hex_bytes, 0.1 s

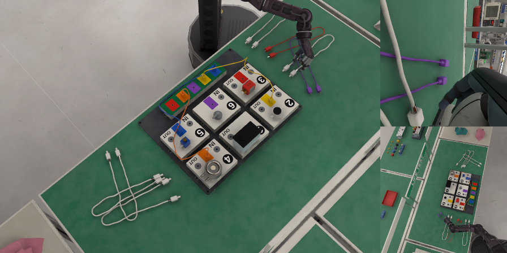R 376 1440 976, -53 69 -49, 68 0 -74, 14, tips 13 20 104, 13 58 105, 6 36 62, -9 33 56, -18 33 50. Base. Camera 1486, -5 90 44, 100 5 0

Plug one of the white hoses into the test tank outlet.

82D804871800800800D26800800800800800800800800800800800800800800800800800800
